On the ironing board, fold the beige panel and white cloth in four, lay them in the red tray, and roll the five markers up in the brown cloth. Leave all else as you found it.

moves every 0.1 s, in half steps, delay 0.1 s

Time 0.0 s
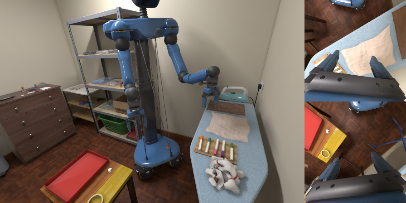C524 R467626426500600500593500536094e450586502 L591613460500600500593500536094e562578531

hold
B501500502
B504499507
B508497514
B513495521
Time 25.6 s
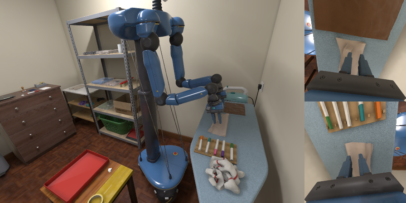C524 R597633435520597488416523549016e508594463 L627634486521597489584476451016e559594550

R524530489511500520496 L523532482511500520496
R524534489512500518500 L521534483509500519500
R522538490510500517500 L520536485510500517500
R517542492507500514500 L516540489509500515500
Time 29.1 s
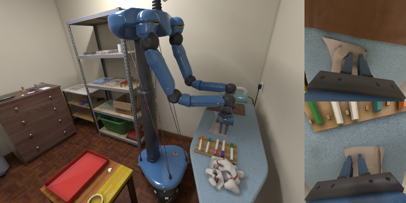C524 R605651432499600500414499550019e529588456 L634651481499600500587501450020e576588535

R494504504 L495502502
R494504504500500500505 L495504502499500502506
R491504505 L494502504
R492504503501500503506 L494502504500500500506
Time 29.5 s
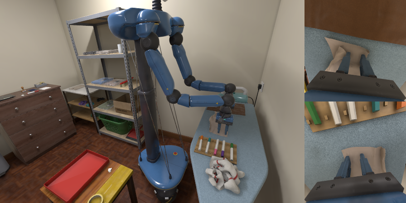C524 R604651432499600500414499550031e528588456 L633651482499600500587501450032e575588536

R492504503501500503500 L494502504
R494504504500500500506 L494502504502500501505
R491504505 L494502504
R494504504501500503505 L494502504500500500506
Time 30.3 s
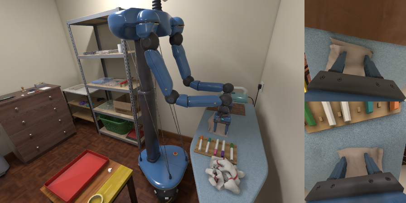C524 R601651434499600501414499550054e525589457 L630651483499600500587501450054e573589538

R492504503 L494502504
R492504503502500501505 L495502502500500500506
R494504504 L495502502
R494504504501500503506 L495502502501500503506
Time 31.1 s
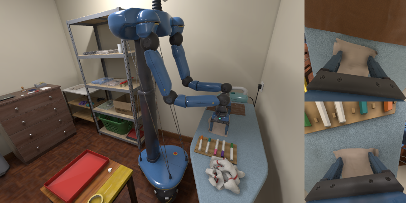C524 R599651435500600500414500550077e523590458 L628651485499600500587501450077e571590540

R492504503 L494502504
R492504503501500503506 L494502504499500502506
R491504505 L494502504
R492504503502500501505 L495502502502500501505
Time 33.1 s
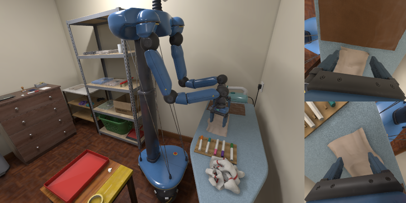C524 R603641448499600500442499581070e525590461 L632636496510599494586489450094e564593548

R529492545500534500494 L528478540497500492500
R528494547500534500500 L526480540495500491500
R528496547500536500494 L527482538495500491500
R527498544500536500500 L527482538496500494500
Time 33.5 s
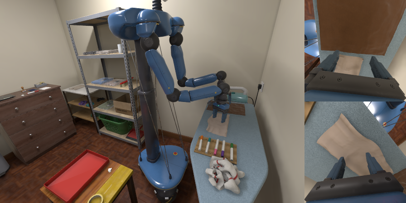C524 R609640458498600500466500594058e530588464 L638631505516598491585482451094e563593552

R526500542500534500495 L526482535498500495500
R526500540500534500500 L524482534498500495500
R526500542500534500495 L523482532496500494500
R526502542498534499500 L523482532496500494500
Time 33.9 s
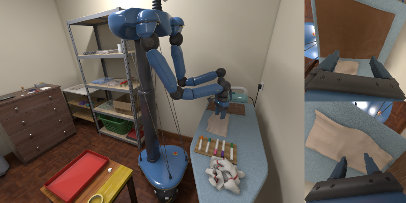C524 R614640466498600500488500599048e534586466 L643628512519598488584478451094e563594553

R526504542498534499495 L523482534498500495500
R526504542498534499500 L523482534498500495500
R526506542500534500495 L525484533498500495500
R526508542500536500500 L525484533498500495500
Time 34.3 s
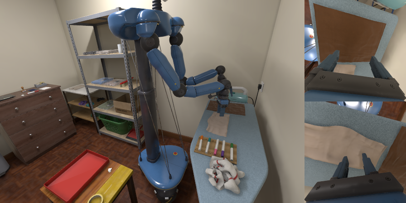C524 R620641476498600499518501598038e542582470 L649624520523596486583473451094e564593554

R526510542498536499495 L523486532496500494500
R527512544498534499500 L523488532496500494500
R525512543500532500500 L522488531498500495500
R520510535500526500500 L518490525498498495500
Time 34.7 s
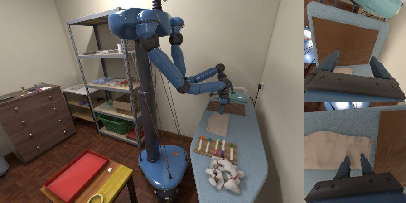C524 R626644486497600498543503590033e549577474 L654621527527595483582468452094e565593555

R513506521500518500500 L511494516
R506502511501510498500 L506498507
R501500503501502498497
L498498499
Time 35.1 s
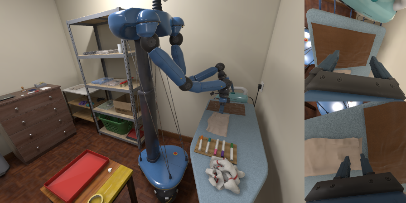C524 R628645489498600499551502586033e551575476 L656620530529594483582467453094e566593556

R499500497500500500500
R500500500
hold
hold
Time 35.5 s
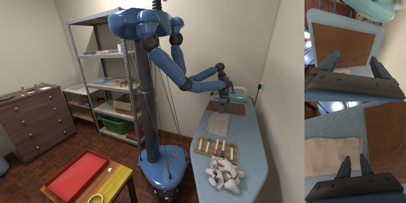C524 R628645489498600499551502586030e551575476 L655620529529594483582467453094e566593556

L500500500
hold
hold
R500506500
R502512501
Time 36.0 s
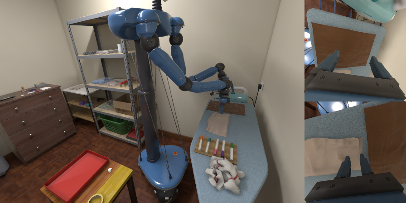C524 R628645489498600499551502586030e551575476 L655620529529594483582467453094e566593556

R503518499499500497500
R503520499
R502518501
R502512501
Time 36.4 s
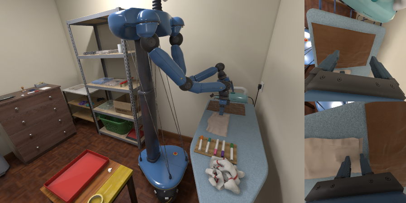C524 R629649489499600498551502586030e552575476 L655620529529594483582467453094e566593556

hold
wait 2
R500500500
hold
R500502500
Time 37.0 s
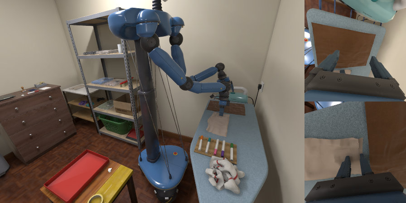C524 R629650489499600498551502586030e553574476 L655620529529594483582467453094e566593556

R500504500
R500506500
R498508499
hold
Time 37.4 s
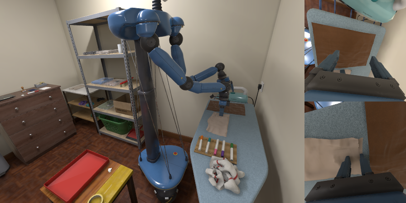C524 R629651489499600498551502586029e553574476 L655620529529594483582467453094e566593556

R498506499500500500495
hold
hold
R499508497
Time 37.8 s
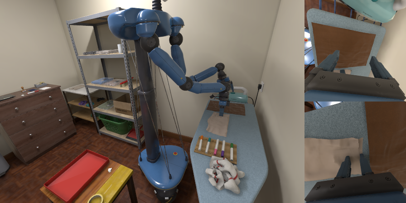C524 R629651489499600499551501586029e552575476 L655620529529594483582467453094e566593556

hold
hold
R497506497497500501495
hold
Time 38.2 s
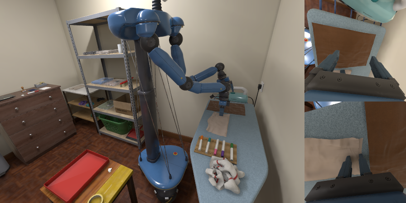C524 R629651489500600498550502586020e553574476 L655620530529594483582467453094e566593556

R495508496499500502496
R494508493
R494506493499500502495
R494506493
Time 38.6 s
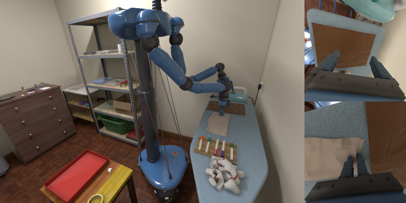C524 R629651489499600499551502586012e552575476 L655620530529594483582467453094e566593556

R494508493498500499497
R494508493
R494508493499500502497
R492508492
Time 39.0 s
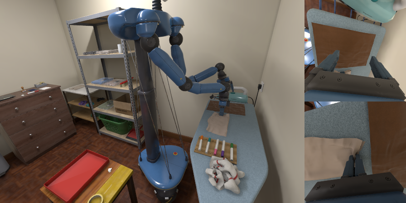C524 R628651488500600498551502586006e551575476 L655620530529594483582467453094e566593556

hold
R493508495
R492508492
R492508492
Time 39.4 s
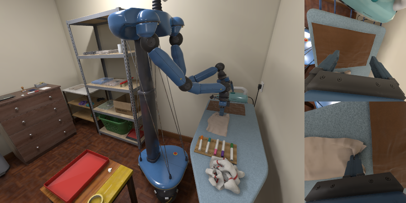C524 R628651487499600498551502586002e551576475 L655620530529594483582467453094e566593556

hold
R493508495
hold
hold
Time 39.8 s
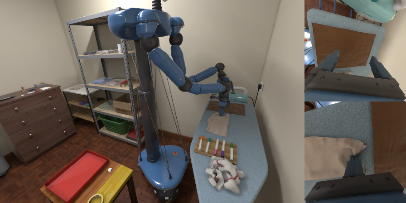C524 R628651486500600498551502586002e550576475 L655620530529594483582467453094e566593556

hold
R493496495
R491486492500498500500
R493470491503498499500
R490464487503500499500
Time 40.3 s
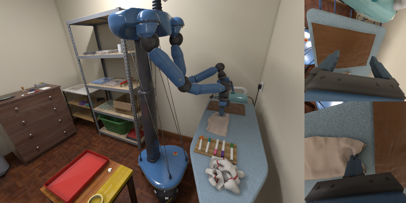C524 R627649485500600498550502587002e549577474 L655620529529594483582467453094e566593556

R489460484505500498500
R488462482509500495500
R487462479511500494500
R485466474511500496500
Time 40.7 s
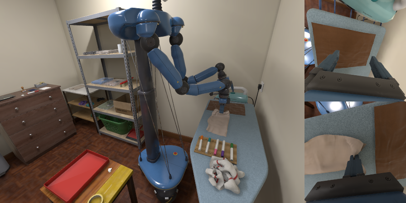C524 R625641482502600503550497587002e544581471 L655620529529594483582467453094e566593556

R485468474509500495500
R485472474509500495500
R482476471511500494500
R483478469514500493500
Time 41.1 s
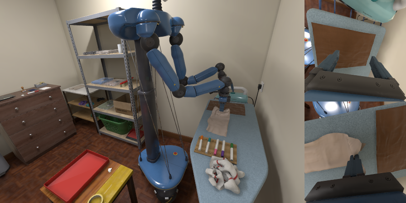C524 R621633476507599512550487586002e537585466 L655620529529594483582467453094e566593556

R481480468514500493500
R479482467514500493500
R478484465515500491500
R478488465514500493500
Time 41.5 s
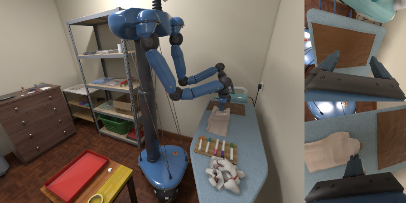C524 R617629469512597521549476584002e532587463 L655620529529594483582467453094e566593556

R484492471509500493500
R489496480506500496500
R493496491
R497498497502500501500
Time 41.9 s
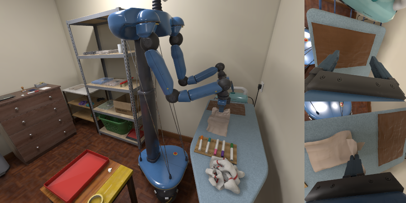C524 R614627463517594528547467582002e527589460 L655620529529594483582467453094e566593556

R500500500
hold
hold
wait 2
R494500489503500497500
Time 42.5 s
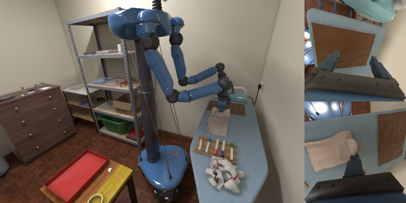C524 R613627462516594529547467582002e527589460 L655620529529594483582467453094e566593556

R486502477507500494500
R479504467509500493500
R475506461512500492500
R474510458514500493500
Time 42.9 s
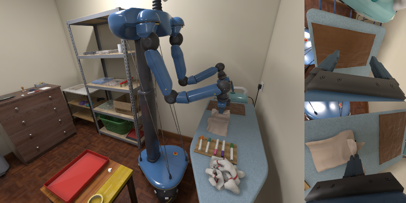C524 R611627458519592533546461580002e524590459 L655620529529594483582467453094e566593556

R476512459514500493500
R477514462512502492500
R476518464512502492500
R478524465512500492500
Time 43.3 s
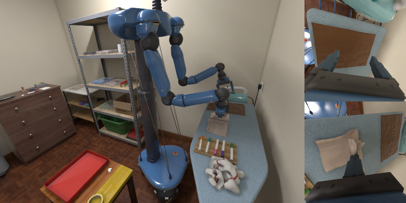C524 R605630449525587543544451575002e519591456 L655620529529594483582467453094e566593556

R478530465512500492500
R479532467512500492500
R480534470511500494500
R483538473511500494500
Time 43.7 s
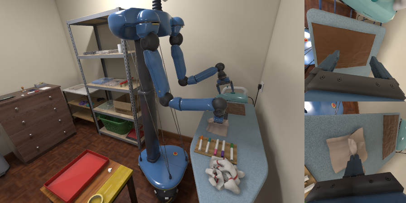C524 R601636441530581551540441570002e515592454 L655620529529594483582467453094e566593556

R487538475509500493500
R488530482507500494500
R492520488505500498500
R498510495503500499500
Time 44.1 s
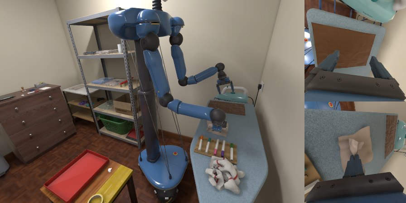C524 R598644436534575557537434565002e515591451 L655620529529594483582467453094e566593556

hold
hold
hold
R495498496500500500508
R493496491499500502527
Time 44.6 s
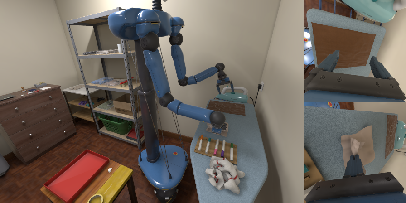C524 R597645435534574558537433564002e515591451 L655620529529594483582467453094e566593556

R491490485497500503500
R490482483492500503528
R490476487486500507500
R495470496479500513500
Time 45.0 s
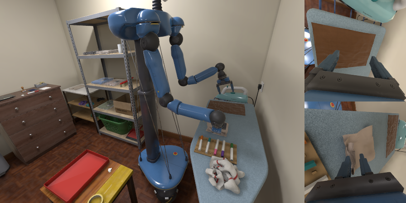C524 R595643432532577554539437567034e515592451 L655620529529594483582467453094e566593556

R497466501477500514500
R499468502477500514497
R500474504476500516500
R504480511476500516492
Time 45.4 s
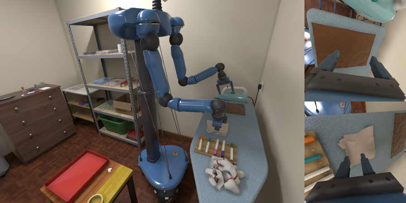C524 R595636432525587542544452576034e515592453 L655620529529594483582467453094e566593556

R509484519476500516500
R512486527474500515496
R515488535475500513500
R516490539477500514500
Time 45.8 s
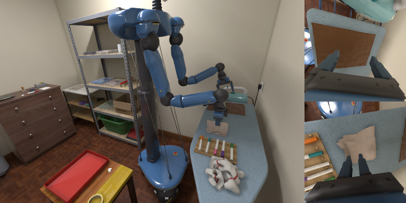C524 R596633436514596523549473583022e517592456 L655620529529594483582467453094e566593556

R514494534482500512500
R511496524488500508500
R505498513
R501500503497500501497
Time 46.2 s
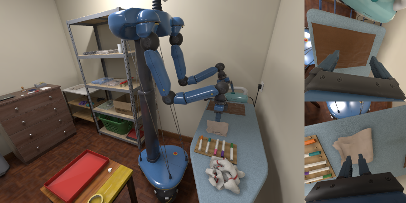C524 R600631443506599509550489586022e521591459 L655620530529594483582467453094e566593556

hold
hold
hold
hold
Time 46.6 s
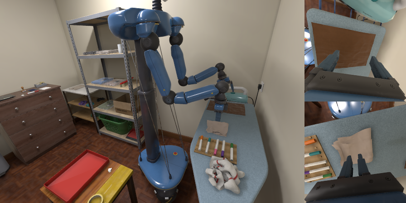C524 R600631443505600508550490586019e522591459 L655620529529594483582467453094e566593556

R508504512500498500504
R517508522499498502509
R523514532497500503500
R530520537494500504510
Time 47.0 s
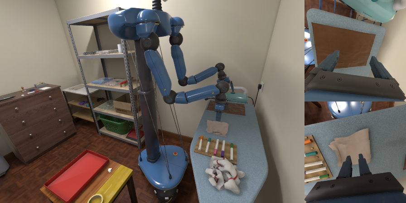C524 R602633446504600507550491586028e523590460 L655620529529594483582467453094e566593556

R528526536492500503500
R525528533494500504505
R520532528494500504500
R516534524494500504500
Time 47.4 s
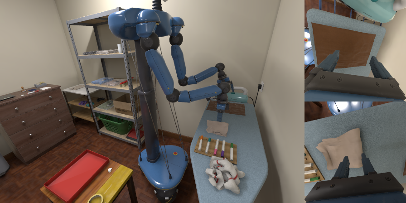C524 R609640455500600502550498587038e529588462 L655620529529594483582467453094e566593556

R514540519495500502500
R510544513495500502500
R504536506
R501524503
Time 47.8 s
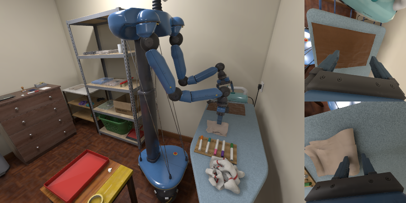C524 R611649458498600498550503587038e532587464 L655620529529594483582467453094e566593556

R500512500
hold
hold
hold
hold
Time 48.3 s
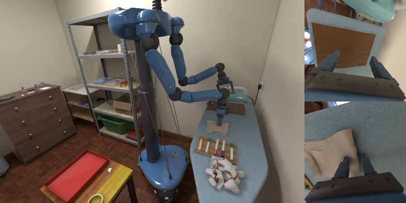C524 R611650458499600498550502587038e532587464 L655620529529594483582467453094e566593556

R500502500
R500504500
R500504500
R500504500500500500494
hold
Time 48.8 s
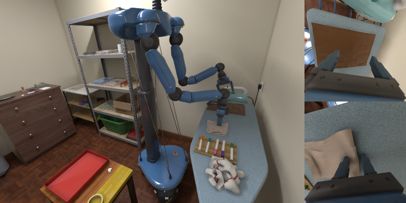C524 R611651458498600498550502587038e532587464 L655620529529594483582467453094e566593556

R498504499
hold
R500504500500500500495
R498506499
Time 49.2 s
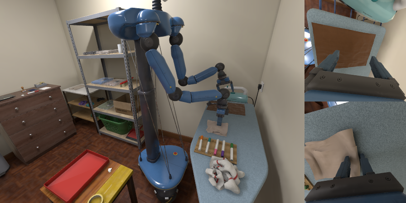C524 R611651458498600498550503587032e532587464 L655620529529594483582467453094e566593556

R498504499502500501490
R497504497502500501490
R497504497501500498497
R495504496
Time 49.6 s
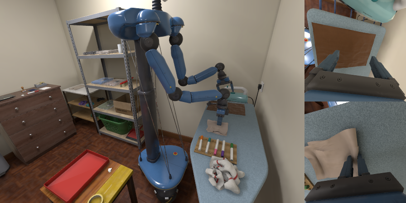C524 R610651457498600498550503587018e532587464 L655620529529594483582467453094e566593556

R496504494502500501494
R496504494
R495506496500500500497
R496504494
